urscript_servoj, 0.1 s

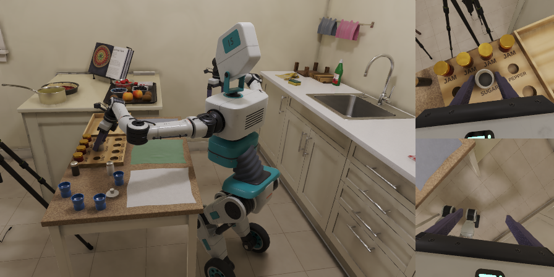R joints 98 56 -66 116 -71 115 -114, 362 -250 140, 0 0 -100, 0 -100 0, 128. L joints 104 73 -98 96 -108 80 59, 538 496 47, 38 25 -89, 57 -82 0, 61. Torso joints 205. Base. Camera -699 1171 744, 56 -71 -44, -77 -63 4
servoj([1.7139, 0.9750, -1.1438, 2.0315, -1.2305, 2.0129, -1.9904]) # right
rq_move(0) # right
servoj([1.8131, 1.2673, -1.7170, 1.6784, -1.8896, 1.3961, 1.0306]) # left
rq_move(133) # left
set_torso([0.205])
set_base([0.000, 0.000, 0.0000])

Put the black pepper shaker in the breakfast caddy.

servoj([1.8183, 1.2662, -1.7126, 1.6767, -1.8863, 1.4045, 1.0271]) # left
